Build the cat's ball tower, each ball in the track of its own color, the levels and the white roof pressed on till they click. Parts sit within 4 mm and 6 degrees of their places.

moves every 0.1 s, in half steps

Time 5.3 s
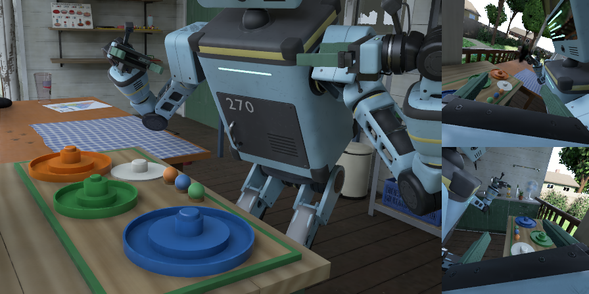C516 R446531561551507414421464450110e444585652 L540515459415508552551487585110e607577461

hold
L498500499
L494502499501500498500
L485506500500500496500
L473508502500498496500
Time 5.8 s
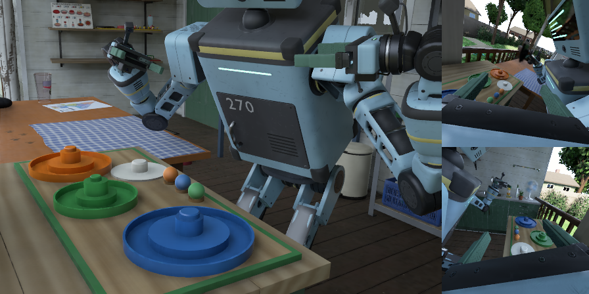C516 R446531561551507414421464450110e444585652 L539515458415509552551486585110e607577460

L462512501499498493500
L453518504500498489500
L446522505498496488500
L440528507497496486500
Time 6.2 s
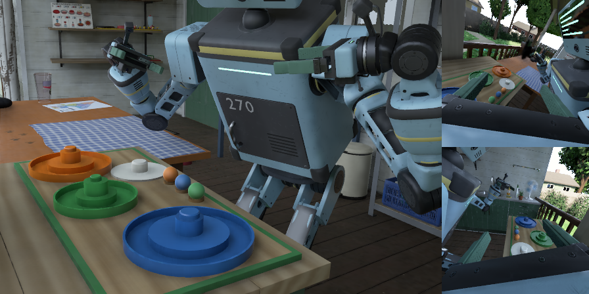C516 R446531561551507414421464450110e444585652 L529519459415515551548483586110e605576459

L435534509497496486500
L430540511495496485500
L428546515494496484500e490486487
L429552518492494483500e495482487
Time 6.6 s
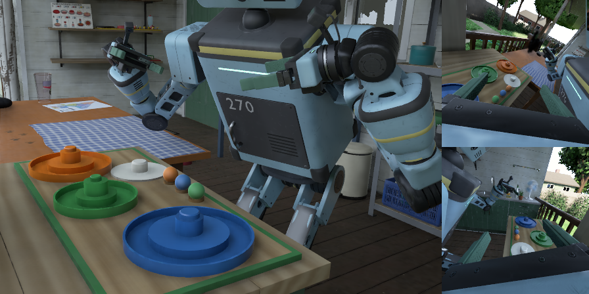C516 R446531561551507414421464450110e444585652 L514527462416527548544481588110e602573456

L432556521490494483500e495484487
L435560525489496485500e492484488
L441564527488496486500e494482489
L445566527486496487500e494484489
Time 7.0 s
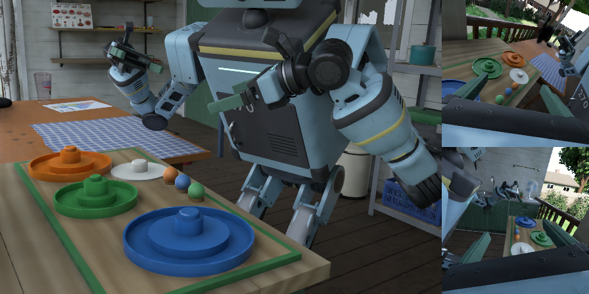C516 R446530561551507414421464450110e444585652 L500540467419540543539483590110e601569453

L453568528486498487500e491486490
L460568528486500487500e493486491
L466566529485500489500e496484490
L473562528486500492500e497486492
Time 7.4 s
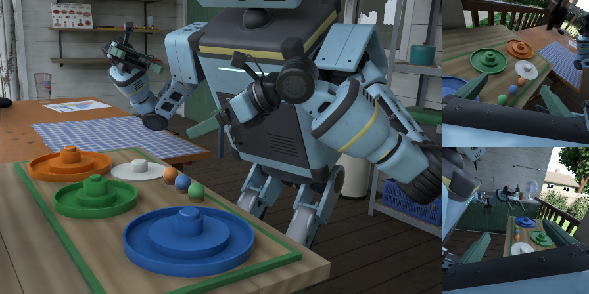C516 R446531561551507414421464450110e445585652 L491555473423551538538489592110e599566451

L480558526488502493500e499488493
L485554524487502495500e499488493
L490550524489502495500e501490494
L493542521491502496500e498492495
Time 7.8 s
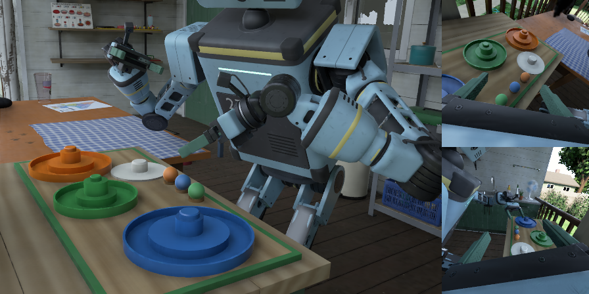C516 R446531561551507414421464450110e444585652 L487567479426558534539496592110e598564450

L497536518493502497500e497492497
L498528514494502498500e499494497
L500520511496502498500e498494499
L499514506496502498500e498496499
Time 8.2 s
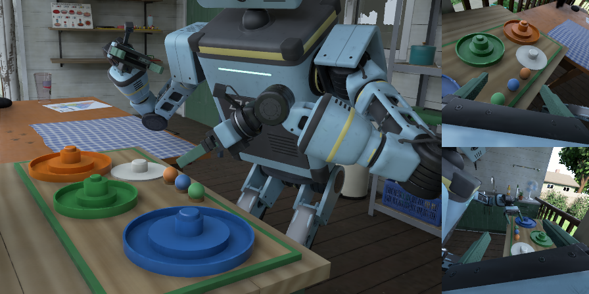C516 R446530561551507414421464450110e444585652 L487573482427561532540499592110e598563449

L498508504e498498499
hold
L500500500
hold
hold
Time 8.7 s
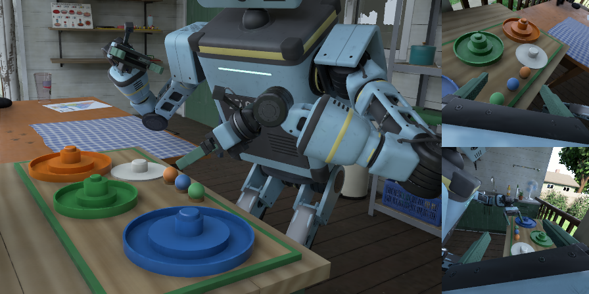C516 R446531561551507414421464450110e444585652 L487574483428561532541500591110e598562449

L500504500500500500460
L497510503500500500460
L491518505500500500460
L487526505500500500463
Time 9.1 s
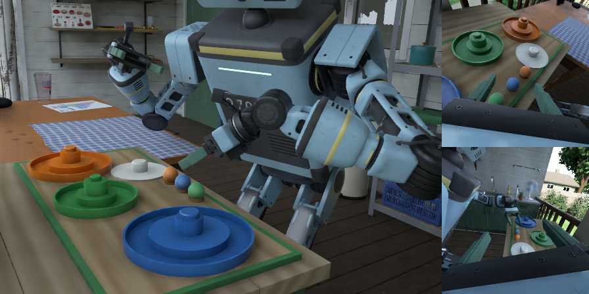C516 R446531561551507414421464450110e444585652 L486576483428561532541500591073e598564449

L483538508
L480546511
L480548511
L481544509
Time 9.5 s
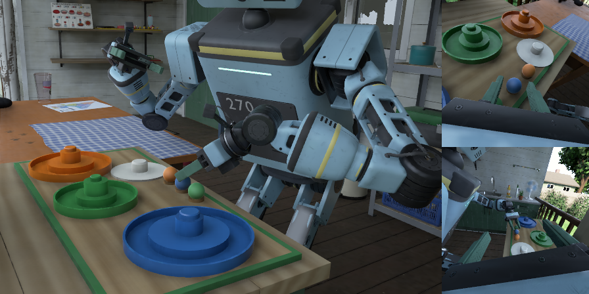C516 R446531561551507414421464450110e444585652 L482585485428561532541500591050e595569451

L486534507
L490522504
hold
hold
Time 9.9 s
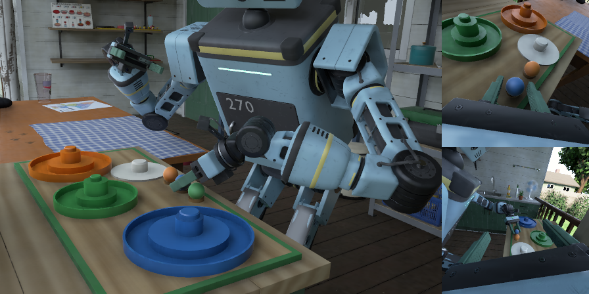C516 R446531561551507414421464450110e444585652 L479590486428561532541500591050e593572453

hold
L500500500500500500480
hold
hold
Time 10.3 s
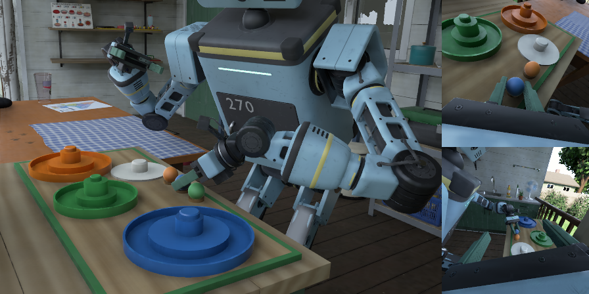C516 R446531561551507414421464450110e444585652 L479590486428561532541500591035e593572453

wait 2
L500500500500500500493
L503492499500500500504
L505476493
L513462475500494500500
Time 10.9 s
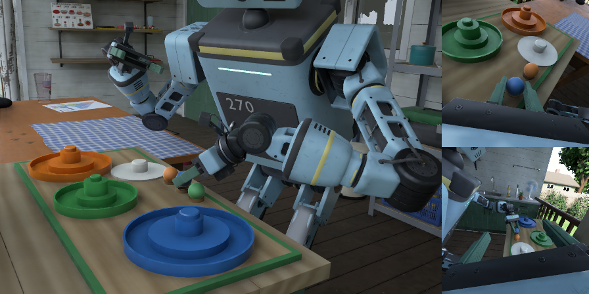C516 R446531561551507414421464450110e444585652 L480587485427561532540500592034e593571452

L526452450501482498500
L533452433501472498500
L533464432500466500500
L532476435500462500500e548472501
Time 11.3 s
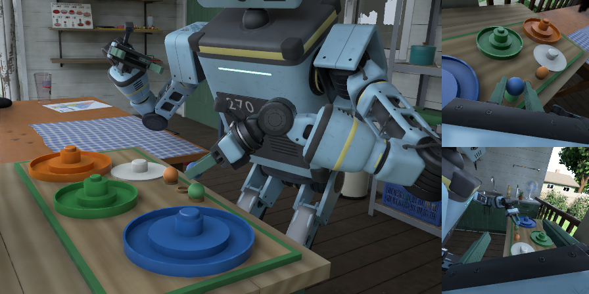C516 R446530561551507414421464450110e444585652 L487578471423562516519500598034e601565451

L531484437500462500500
L528488438500462500500
L530492441500462500500
L530492441500462500500
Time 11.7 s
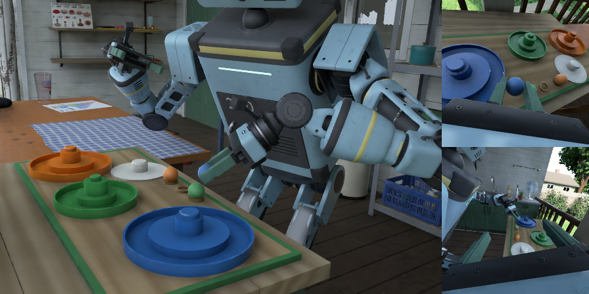C516 R446531561551507414421464450110e445585652 L494576458422562493491500600034e610561452

L532496440500460500500
L534500436500462500500
L536504431500462500500
L538508431500464500500e523488508
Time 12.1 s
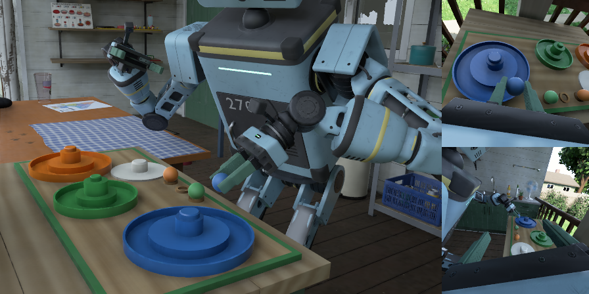C516 R446531561551507414421464450110e445585652 L501576444427562471463499593034e615559454

L537520433499468497500e525488506
L528526449499478497500
L516526472
L507518490
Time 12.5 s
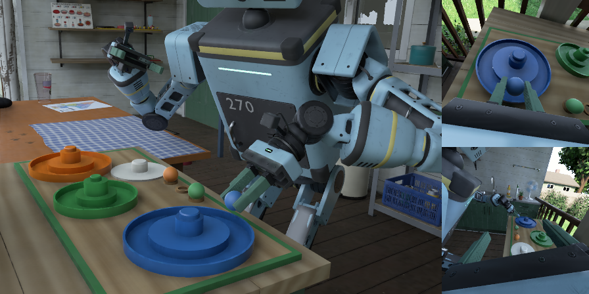C516 R446531561551507414421464450110e444585652 L506581435432562462451500587034e620557455

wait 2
L500500500
hold
L500506500
L500516500
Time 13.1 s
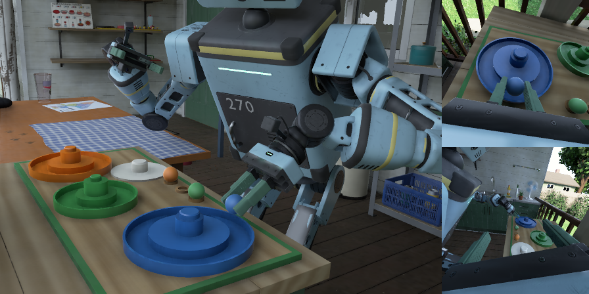C516 R446531561551507414421464450110e444585652 L506582435432562462452500587034e620558456

L498526499
L498532499
L500528500
L500520500
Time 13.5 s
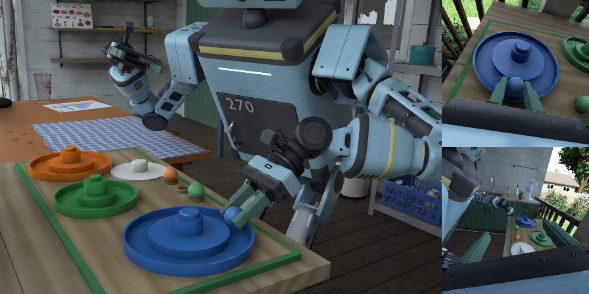C516 R446531561551507414421464450110e444585652 L506588435432562462452500587034e620560457

L500512500
hold
hold
hold
L500500500500500500530
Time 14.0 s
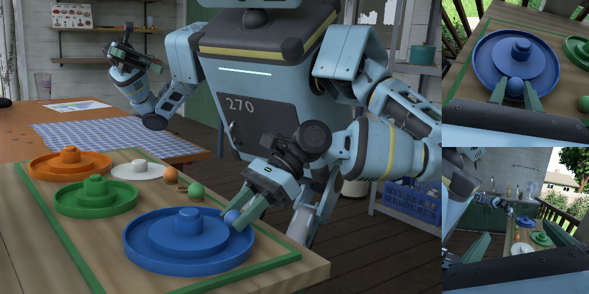C516 R446531561551507414421464450110e444585652 L506589435432562462452500588034e620561457

L500498500
hold
hold
hold
hold
